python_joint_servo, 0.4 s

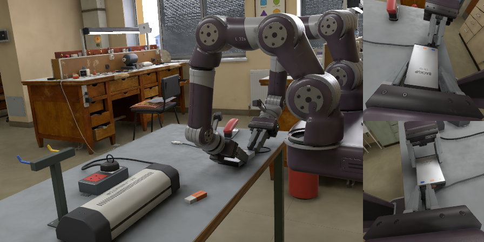R joints 15 13 65 96 -106 -58 -173, 327 -73 845, 5 83 -56, 100 -6 0, 16. L joints 4 28 46 100 -102 -56 -171, 354 29 841, -4 -82 -57, -100 5 0, 75. Torso joints 657. Base. Camera -148 993 1220, 57 -79 -22, -82 -58 -7
right.servo_j([0.263, 0.224, 1.127, 1.677, -1.841, -1.004, -3.012])
right.gripper.move(0.016)
left.servo_j([0.077, 0.480, 0.798, 1.739, -1.782, -0.983, -2.993])
left.gripper.move(0.075)
torso.move(0.657)
base.move(0.000, 0.000, 0.000)

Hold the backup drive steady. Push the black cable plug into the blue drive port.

right.servo_j([0.289, 0.133, 1.069, 1.759, -1.907, -1.024, -2.937])
right.gripper.move(0.034)
left.servo_j([0.114, 0.400, 0.760, 1.801, -1.853, -1.002, -2.929])
left.gripper.move(0.094)
